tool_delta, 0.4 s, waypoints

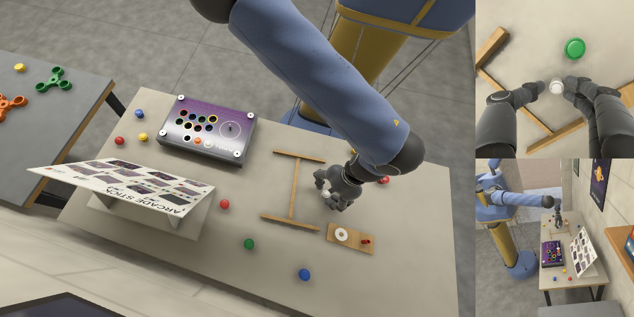R 297 732 185, 0 100 1, 56 1 -83, 34, tips 0 -29 176, 15 27 178, -15 27 178. Base. Camera 765, -1 92 40, 100 1 0

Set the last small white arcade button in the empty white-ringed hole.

R500500500500500500488t500508500i500493500m500493500 B500500500
